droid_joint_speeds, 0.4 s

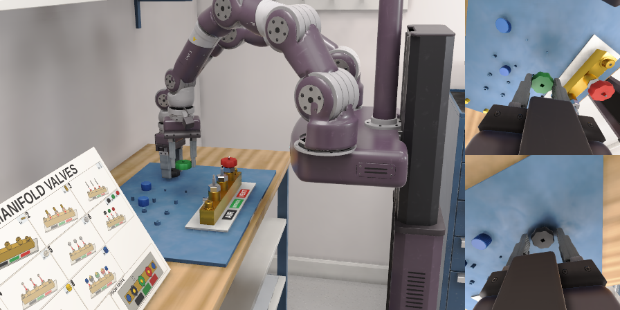R joints 1 56 21 66 0 38 10, 550 -193 29, 0 0 -100, -18 -98 0, 57. L joints -29 34 30 76 0 40 -41, 457 -32 113, 1 0 -100, -94 -33 -1, 43. Torso joints 789. Base. Camera -32 1356 590, 23 -93 -30, -97 -24 -2

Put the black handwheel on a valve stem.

[0.00, 0.03, -0.02, -0.03, 0.01, 0.03, 0.02, 0.61, -0.12, -0.77, 0.23, 0.76, 0.02, -0.23, 0.19, 0.60, 0.000, 0.000, 0.000, 0.000]
